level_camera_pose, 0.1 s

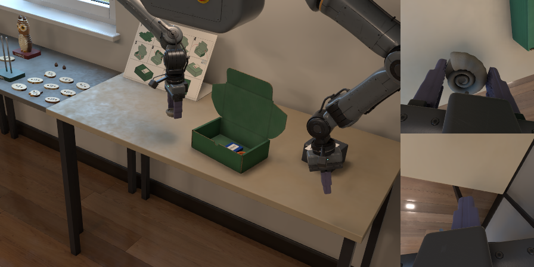R 422 867 1213, 21 97 -15, 97 -22 -5, 0. L -54 857 1656, 2 100 3, 36 2 -93, 58. Base. Camera 973, 2 50 87, 100 -5 0
R605717553521597485597478495000 L487714664502600503536502407058 B500500500

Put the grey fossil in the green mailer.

L497713662503600504498504400049
